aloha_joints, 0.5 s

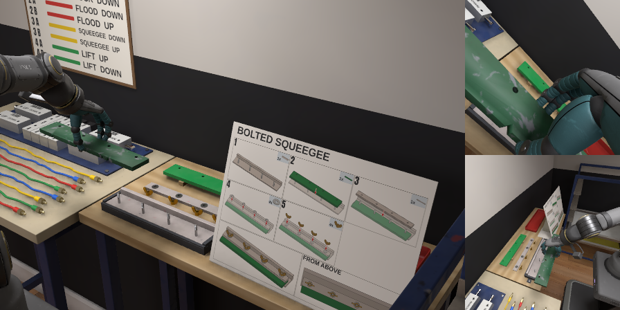R joints -65 -5 -36 113 -31 42 46, 450 159 222, 0 0 -100, 100 0 0, 44, tips 13 11 104, 18 66 105, 3 67 105. Torso joints 572. Base. Camera -318 -797 784, 71 54 -45, 59 -80 -2
[-1.129, -0.095, -0.623, 1.971, -0.534, 0.729, 0.806, 0.54, 0.013, 0.011, 0.104, 0.018, 0.066, 0.105, 0.003, 0.067, 0.105, 0.572, 0.000, 0.000, 0.000]

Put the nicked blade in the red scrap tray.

[-1.128, -0.094, -0.626, 1.969, -0.529, 0.728, 0.799, 0.36, 0.014, 0.030, 0.101, 0.018, 0.054, 0.103, 0.004, 0.059, 0.103, 0.572, 0.064, -0.036, -0.002]
